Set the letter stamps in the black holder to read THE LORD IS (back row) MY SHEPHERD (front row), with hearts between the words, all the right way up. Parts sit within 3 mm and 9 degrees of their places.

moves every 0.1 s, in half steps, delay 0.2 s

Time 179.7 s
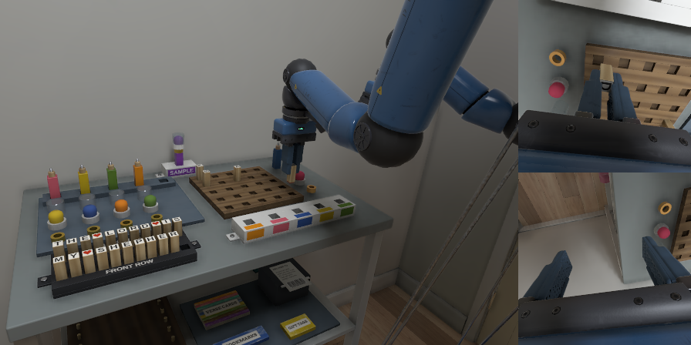C523 R578559477487598512413494451094e640535422 L523580452500600501410500457014e551534377

L422500403498570501500
L424502402498570501500
L424502402498570501500
L422500403499570503500
L421500401499570503500
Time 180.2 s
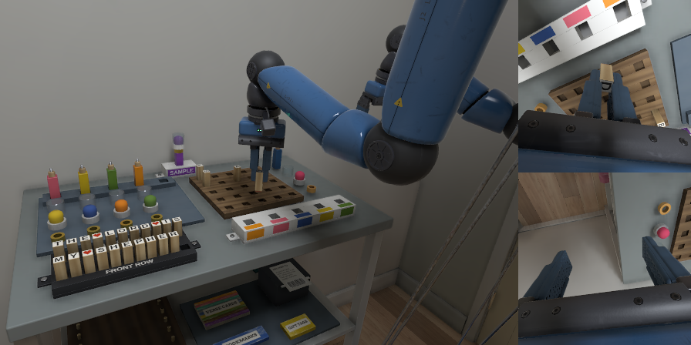C523 R578559477487598512413494451094e640535422 L503577427501600500401501517014e552536366

L421502401499568503500
L425508404498564501500
L431514412498560501500
L448530437498546501500
L468546463498530501500
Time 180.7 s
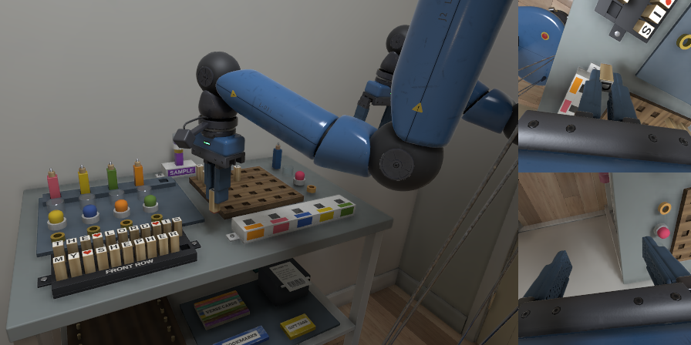C523 R578559477487598512413494451094e640535422 L483577400500600501431500572014e551536362

L484542481499516503500
L495526494
L499512498
L500504500500500500500
hold
